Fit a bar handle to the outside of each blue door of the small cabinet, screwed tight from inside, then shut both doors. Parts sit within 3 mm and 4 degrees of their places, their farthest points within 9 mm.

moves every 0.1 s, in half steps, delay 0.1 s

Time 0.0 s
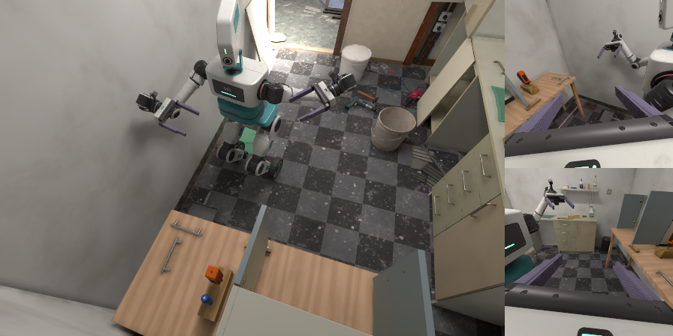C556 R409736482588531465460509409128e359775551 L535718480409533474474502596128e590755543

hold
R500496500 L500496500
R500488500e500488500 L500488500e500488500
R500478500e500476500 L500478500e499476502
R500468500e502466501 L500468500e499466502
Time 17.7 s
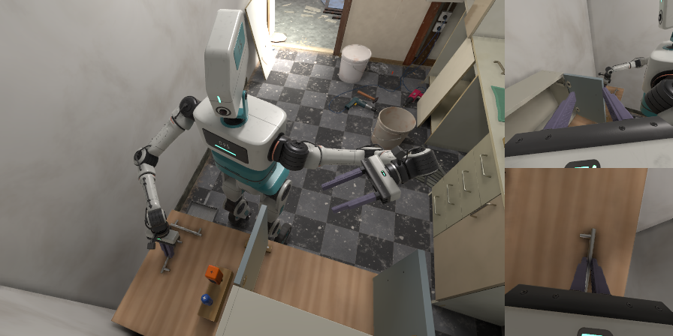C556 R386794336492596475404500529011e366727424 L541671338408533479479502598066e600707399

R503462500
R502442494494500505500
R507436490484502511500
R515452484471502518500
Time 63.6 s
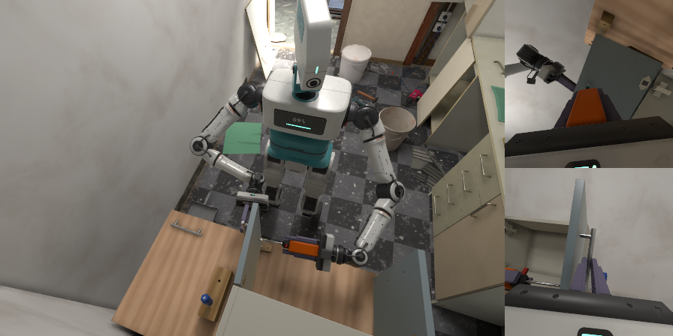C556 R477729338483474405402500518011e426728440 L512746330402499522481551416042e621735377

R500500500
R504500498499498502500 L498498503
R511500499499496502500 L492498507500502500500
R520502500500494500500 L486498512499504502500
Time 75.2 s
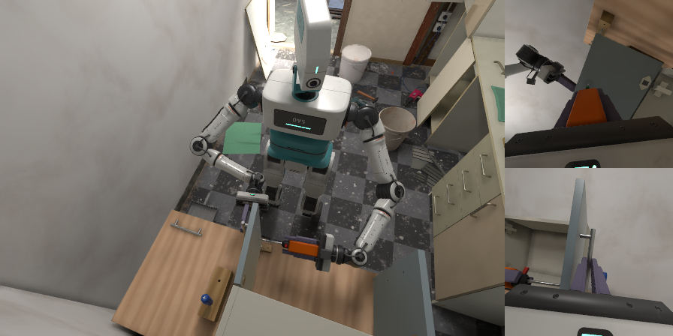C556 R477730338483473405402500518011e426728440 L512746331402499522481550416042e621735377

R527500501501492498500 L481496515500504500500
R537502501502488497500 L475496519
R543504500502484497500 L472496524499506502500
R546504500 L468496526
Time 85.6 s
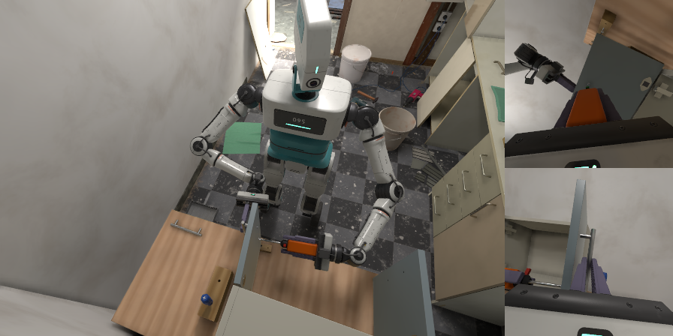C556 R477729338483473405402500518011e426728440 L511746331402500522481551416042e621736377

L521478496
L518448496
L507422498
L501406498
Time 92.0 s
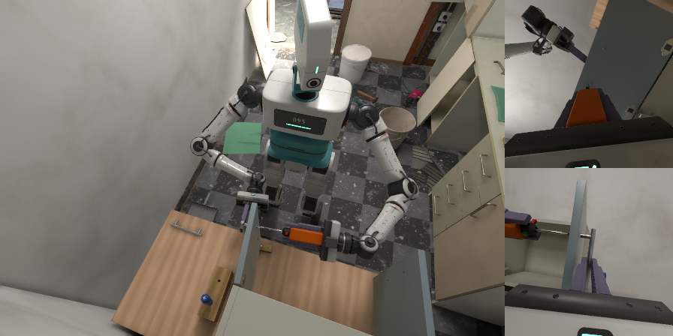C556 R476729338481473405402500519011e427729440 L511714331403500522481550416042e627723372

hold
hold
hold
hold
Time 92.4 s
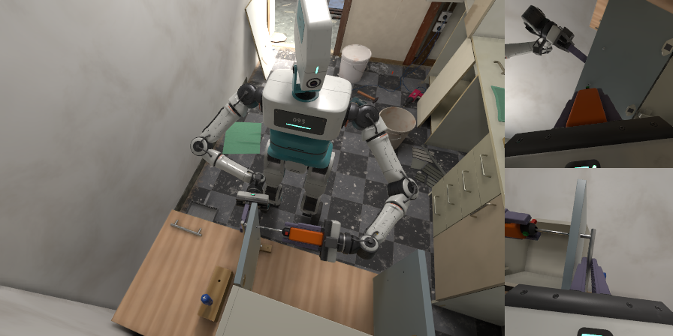C556 R476729338481473405402500519011e427729440 L511714331403500522481550416042e627723372

hold
hold
hold
hold
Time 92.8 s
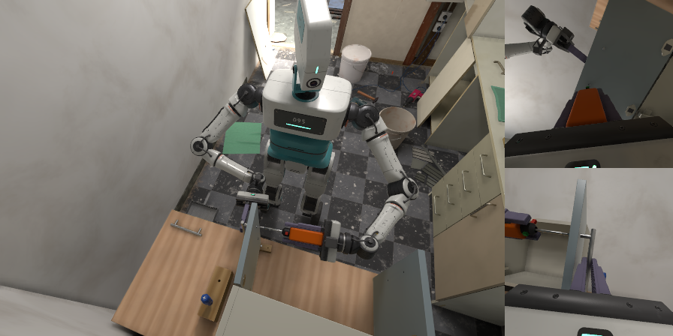C556 R476729338481473405402500519011e427729440 L511714331403500522481550416042e627723372

hold
hold
hold
hold
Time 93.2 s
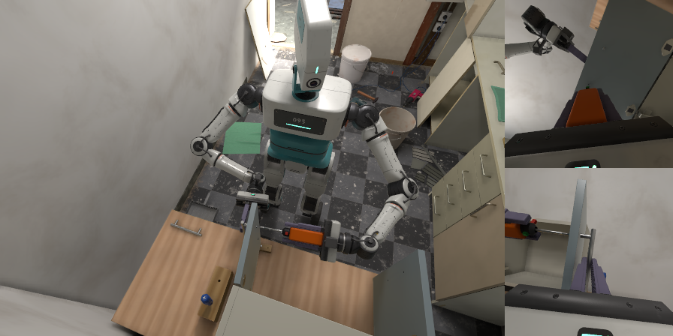C556 R476729338481473405402500519011e427729440 L511714331403500522481550416042e627723372

hold
hold
hold
hold
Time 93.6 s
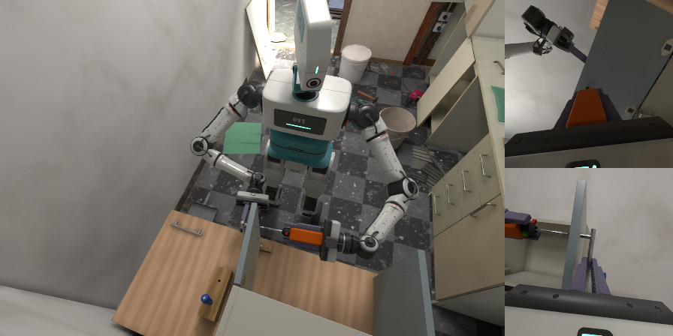C556 R476729338481473405402500519011e427729440 L511714331403500522481550416042e627723372

hold
hold
hold
hold
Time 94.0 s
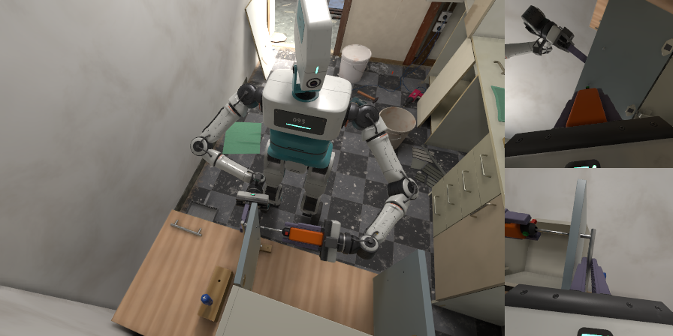C556 R476729338481473405402500519011e427729440 L511714331403500522481550416042e627723372

hold
hold
hold
hold
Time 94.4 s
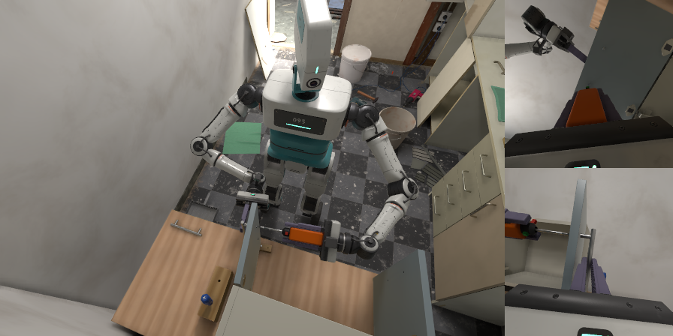C556 R476729338481473405402500519011e427729440 L511714331403500522481550416042e627723372

hold
hold
hold
hold
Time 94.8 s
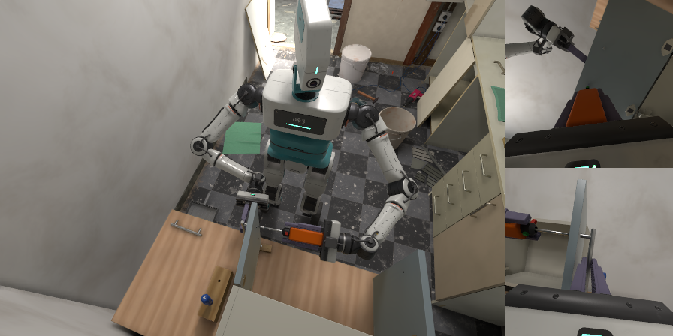C556 R476729338481473405402500519011e427729440 L511714331403500522481550416042e627723372

hold
hold
hold
hold
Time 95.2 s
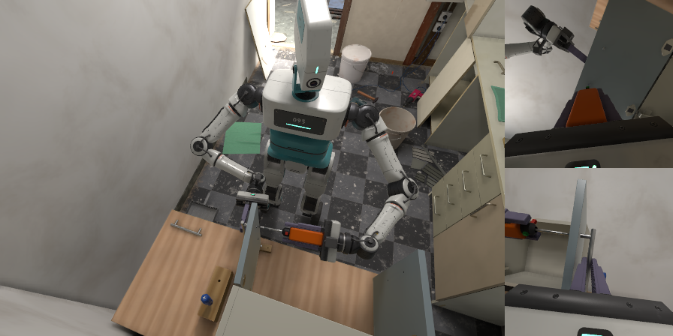C556 R476729338481473405402500519011e427729440 L511714331403500522481550416042e627723372

hold
hold
hold
hold
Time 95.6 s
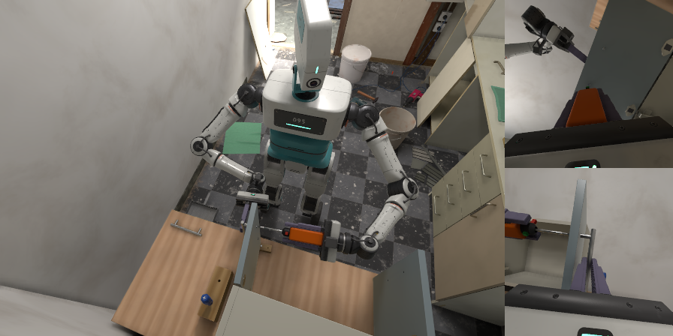C556 R476729338481473405402500519011e427729440 L511714331403500522481550416042e627723372

hold
hold
hold
hold
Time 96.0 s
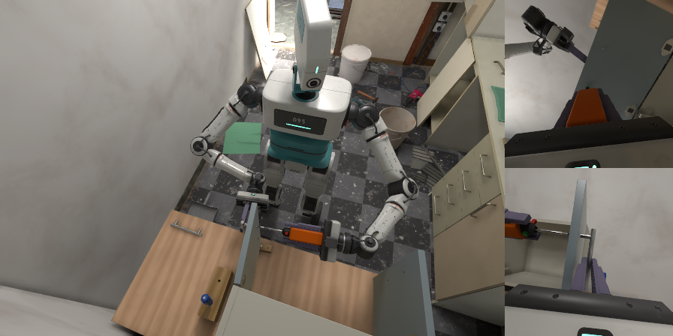C556 R476729338481473405402500519011e427729440 L511714331403500522481550416042e627723372

hold
hold
hold
hold
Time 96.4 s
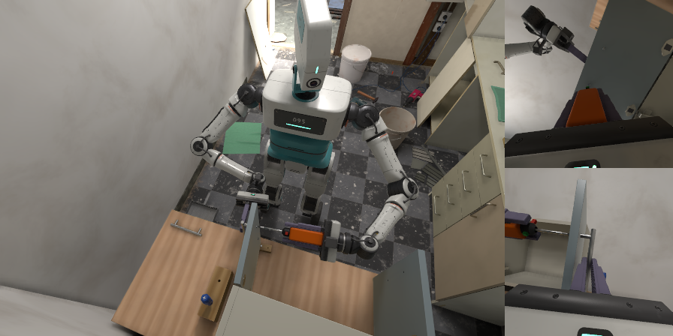C556 R476729338481473405402500519011e427729440 L511714331403500522481550416042e627723372

hold
hold
hold
hold
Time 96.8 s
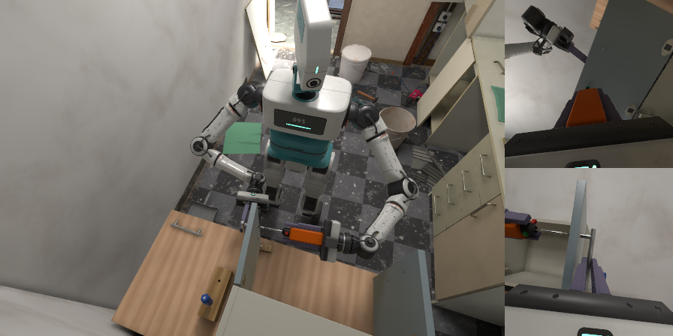C556 R476729338481473405402500519011e427729440 L511714331403500522481550416042e627723372

hold
hold
hold
hold
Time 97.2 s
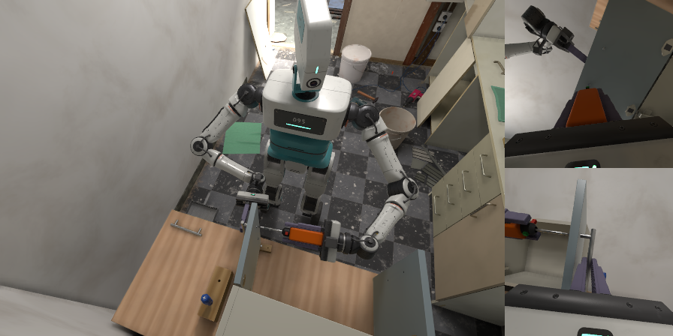C556 R476729338481473405402500519011e427729440 L511714331403500522481550416042e627723372

hold
hold
hold
hold
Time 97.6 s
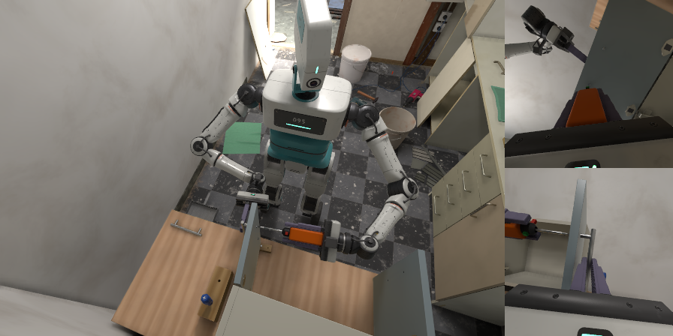C556 R476729338481473405402500519011e427729440 L511714331403500522481550416042e627723372

hold
hold
hold
hold
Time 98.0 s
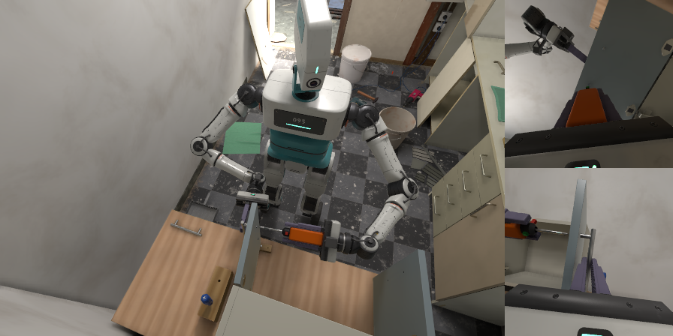C556 R476729338481473405402500519011e427729440 L511714331403500522481550416042e627723372

hold
R534504498503486500500 L476494515500502500500
R521504499503490500500 L487494507
R511502499502494501500 L496496502500502503500
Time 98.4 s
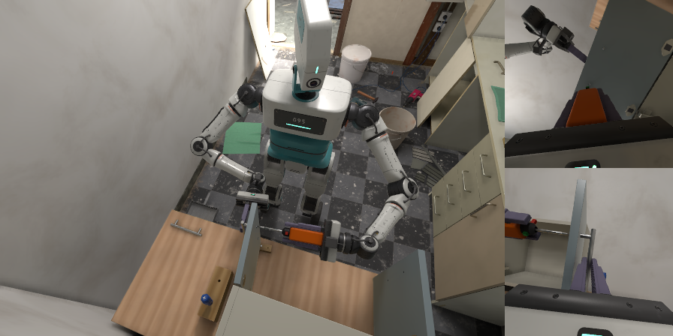C556 R476729338482473405402500519011e427729440 L511714331402500522481550416042e627723372

R503502500500498500500 L507498498500500503500
R501502498 L515498494
R498502499 L520498493
L519500495
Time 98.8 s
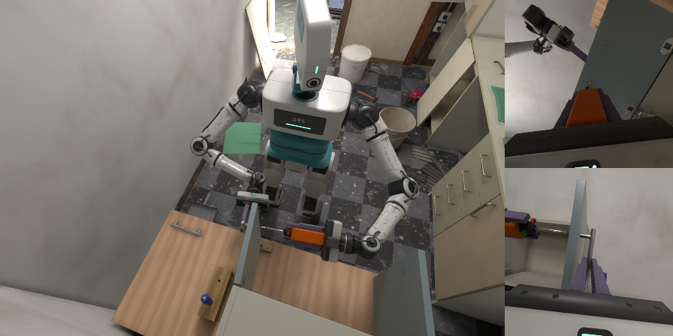C556 R477729338482473405402500519011e427729440 L513713331402499522481550416042e627723372

L515502497
hold
L501500498
hold
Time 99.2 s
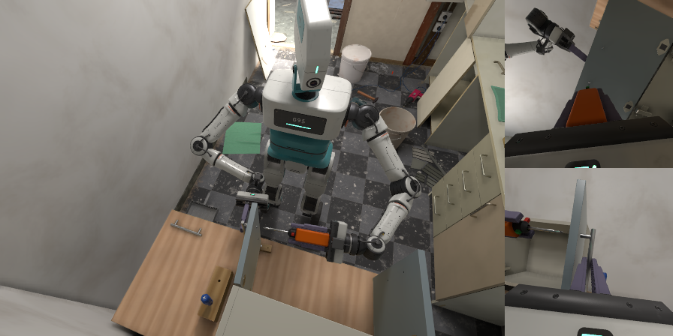C556 R476729338482473405402500518011e426729440 L516714330402499522481550416042e629723373

hold
L493500500
L486500502500500497500
L483500502
L486500502
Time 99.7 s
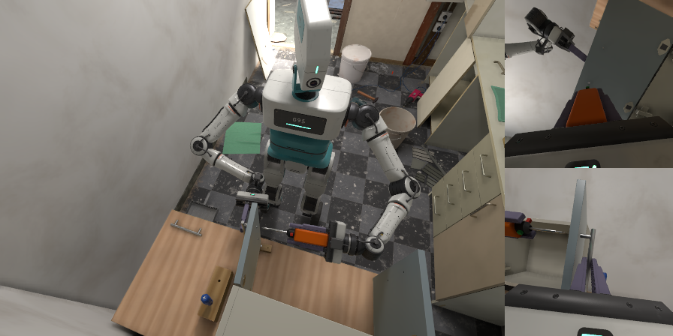C556 R476729338482473405402500518011e426729440 L514714330402500522481550416042e628723372

L490500503
L494500501
L494500501
R501502498 L494498501
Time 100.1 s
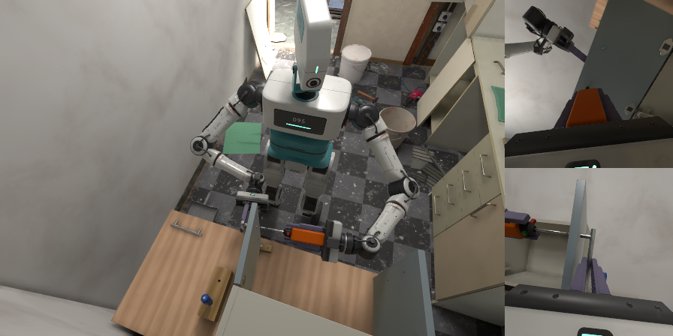C556 R476729338482473405402500518011e426729440 L512714330402500522481550416042e627723372

R504502498502498501500 L493498502
R508502499502496501500 L492500504
R517502498502494501500 L490500507500502500500
R526504499503492500500 L486500512
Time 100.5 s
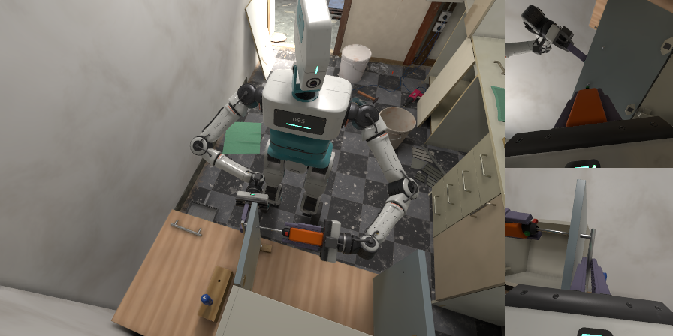C556 R476729338483473405402500518011e426729440 L511714331402500522481550416042e627723372

R534504498503488500500e502494491 L478500516500504500500
R541504499503486500500 L473502519
R544504499 L470502522
R544504499504484501500 L469500524
